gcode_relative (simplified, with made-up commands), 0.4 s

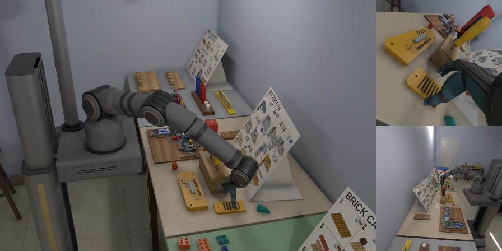R 459 -222 47, 0 0 -100, 8 100 0, 68, tips 12 -1 104, 20 79 105, 5 79 105. Base. Camera 92 -1269 901, 18 87 -46, 98 -21 -1

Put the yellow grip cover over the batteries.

G91 G1 X-1.6 Y0.1 Z-25.5 A-0.5 B-0.3 C-0.2 S68.1
